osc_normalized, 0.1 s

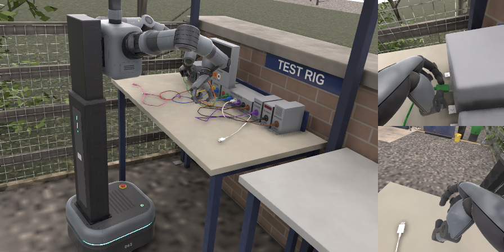R 279 -437 990, 4 -47 -88, -97 19 -15, 18, tips 17 23 108, 26 71 109, 6 44 75, -13 40 67. L 722 224 879, 44 -2 -90, 9 -99 6, 3, tips 15 -32 108, 25 -57 110, 6 -46 63, -14 -43 56. Base. Camera -771 -1589 1568, 59 70 -41, 78 -62 7

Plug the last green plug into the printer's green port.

[0.000, 0.000, 0.000, 0.000, 0.000, 0.000, 0.62, 0.000, 0.000, 0.000, 0.000, 0.000, 0.000, 0.000, 0.000, 0.000, 0.000, 0.000, 0.000, 0.001, -0.008, -0.006, 0.000, 0.000, 0.000, 1.00, 0.000, -0.009, -0.006, 0.000, 0.012, -0.009, 0.000, 0.000, 0.000, 0.000, 0.000, 0.000, -0.001, 0.000, 0.001]
